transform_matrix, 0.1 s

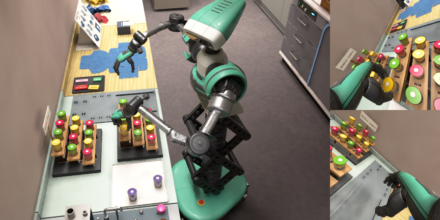R 439 -294 253, 0 0 -100, 100 -1 0, 69, tips 15 4 124, 21 89 126, 4 89 125, -13 89 122, -28 89 109. L 509 112 198, 1 -1 -100, -63 77 -1, 42, tips 15 -16 124, 24 -74 125, 7 -74 126, -10 -43 56, -22 -41 51. Base. Camera 564 1362 1297, -16 -76 -63, -97 23 -2
right matrix: 0.014 1.000 -0.003 0.439 1.000 -0.014 0.002 -0.294 0.002 -0.003 -1.000 0.253; gripper: 0.069; thumb: 0.015 0.004 0.124; index: 0.021 0.089 0.126; middle: 0.004 0.089 0.125; ring: -0.013 0.089 0.122; little: -0.028 0.089 0.109
left matrix: -0.773 -0.635 0.010 0.509 -0.635 0.773 -0.006 0.112 -0.004 -0.011 -1.000 0.198; gripper: 0.042; thumb: 0.015 -0.016 0.124; index: 0.024 -0.074 0.125; middle: 0.007 -0.074 0.126; ring: -0.010 -0.043 0.056; little: -0.022 -0.041 0.051
base: 0.000 0.000 0.000

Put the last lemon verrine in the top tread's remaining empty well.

right matrix: 0.014 1.000 -0.002 0.439 1.000 -0.014 0.002 -0.294 0.002 -0.002 -1.000 0.253; gripper: 0.070; middle: 0.004 0.088 0.125; little: -0.028 0.091 0.109
left matrix: -0.773 -0.634 0.009 0.509 -0.634 0.773 -0.006 0.113 -0.003 -0.011 -1.000 0.206; gripper: 0.052; thumb: 0.015 -0.012 0.124; index: 0.024 -0.079 0.125; middle: 0.007 -0.080 0.126; ring: -0.010 -0.042 0.057; little: -0.021 -0.040 0.053
